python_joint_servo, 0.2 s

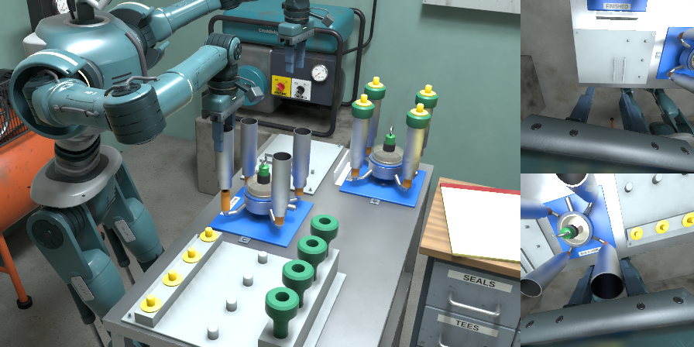R joints 105 38 -89 116 -75 94 -88, 376 -110 218, 0 0 -100, -23 -97 -1, 42. L joints 112 50 -94 92 105 -101 19, 479 271 272, 1 -1 -100, -40 -92 0, 42. Torso joints 448. Base. Camera 650 -1209 783, -15 86 -49, 98 18 2
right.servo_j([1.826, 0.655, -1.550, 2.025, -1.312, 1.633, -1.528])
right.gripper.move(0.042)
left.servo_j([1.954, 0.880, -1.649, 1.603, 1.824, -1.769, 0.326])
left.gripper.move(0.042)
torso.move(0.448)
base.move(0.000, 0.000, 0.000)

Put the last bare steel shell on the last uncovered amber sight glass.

right.servo_j([1.824, 0.637, -1.547, 2.023, -1.313, 1.628, -1.512])
right.gripper.move(0.032)
left.servo_j([1.954, 0.881, -1.648, 1.604, 1.825, -1.768, 0.326])
